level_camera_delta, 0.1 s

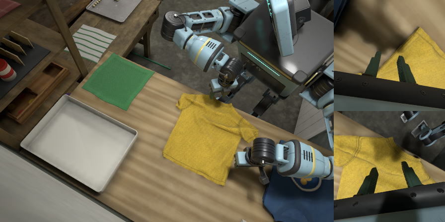R 285 894 556, -1 100 3, 97 0 23, 53. L 356 904 221, 1 100 0, -100 1 -1, 37. Base. Camera 991, 4 89 46, 100 -4 0

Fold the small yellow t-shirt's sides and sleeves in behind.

R528506484498518498500 L481511483500514500497
